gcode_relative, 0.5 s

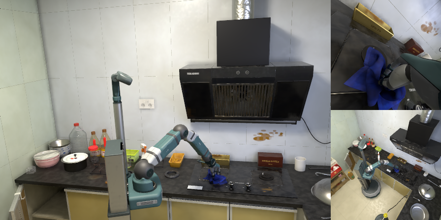R 609 394 32, 0 0 -100, 82 57 0, 0, tips 16 36 125, 22 50 126, 4 48 124. Base. Camera -10 -1489 1041, 14 96 -23, 99 -15 -5

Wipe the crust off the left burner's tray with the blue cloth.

G91 G1 X0.1 Y-5.5 Z0.2 A0.1 B-0.1 C-0.6 S0.0
M100 (base) 0.1 0.0 -0.1
